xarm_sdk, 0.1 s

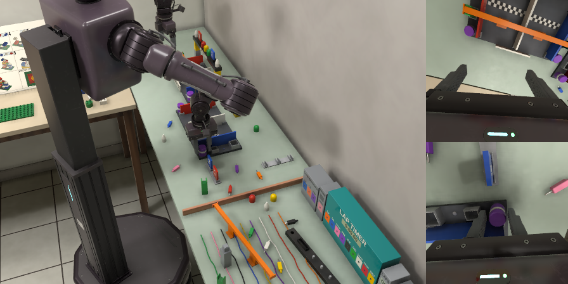R 307 -173 816, 0 0 -100, -93 37 0, 39. L 548 347 973, 0 0 -100, -18 -98 0, 110. Base. Camera -514 -1220 1963, 49 59 -64, 75 -66 -3
right.set_servo_cartesian([307.0, -172.9, 816.2, -179.9, -0.1, -111.9])
right.set_gripper_position(304)
left.set_servo_cartesian([548.2, 347.1, 972.8, 179.9, 0.1, -10.5])
left.set_gripper_position(850)
base.move(0.0, 0.0, 0.0)

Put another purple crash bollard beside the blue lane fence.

right.set_servo_cartesian([306.9, -172.6, 818.1, -179.9, -0.1, -111.8])
right.set_gripper_position(311)
left.set_servo_cartesian([548.0, 347.3, 973.1, 180.0, 0.0, -10.4])
base.move(-0.1, -0.1, 0.0)
